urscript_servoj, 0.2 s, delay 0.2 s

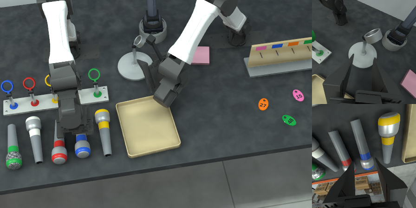R joints 5 21 87 63 90 3, 421 -267 83, 16 1 -99, -4 100 1, 55. L joints 42 33 92 75 37 61, 199 -40 107, -68 -46 -57, -51 86 -8, 50. Camera 1283 -84 1438, -56 4 -83, 9 100 -2
servoj([0.0835, 0.3752, 1.5117, 1.0981, 1.5691, 0.0451]) # right
rq_move(68) # right
servoj([0.7360, 0.5689, 1.5999, 1.3025, 0.6518, 1.0659]) # left
rq_move(85) # left

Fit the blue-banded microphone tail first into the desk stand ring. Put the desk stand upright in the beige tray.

servoj([0.7440, 0.5834, 1.5915, 1.3041, 0.6401, 1.0754]) # left
